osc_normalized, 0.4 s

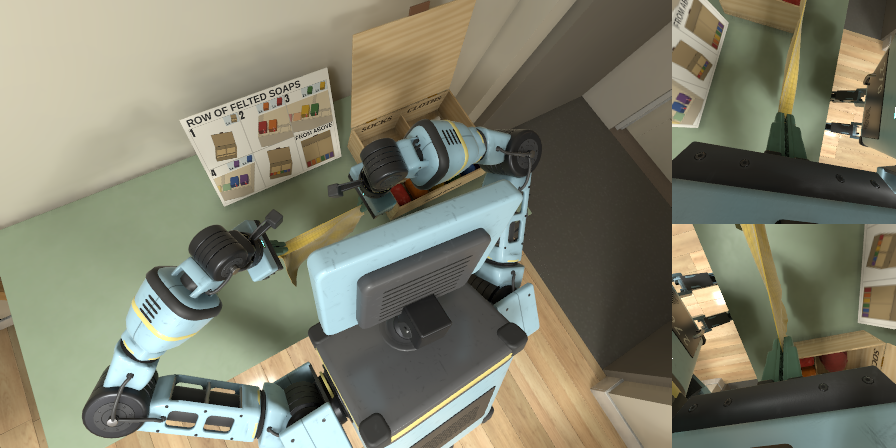R 402 -79 1115, -1 0 -100, 100 0 -1, 2. L 399 138 1118, 1 -50 -87, -100 0 -1, 2. Base. Camera 222 185 1868, 21 -23 -95, -49 -87 10

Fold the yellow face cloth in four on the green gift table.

[-0.012, 0.004, -0.010, -0.007, 0.022, -0.013, 0.94, -0.012, 0.003, -0.010, -0.044, 0.019, 0.000, 0.94, 0.000, 0.000, 0.000]
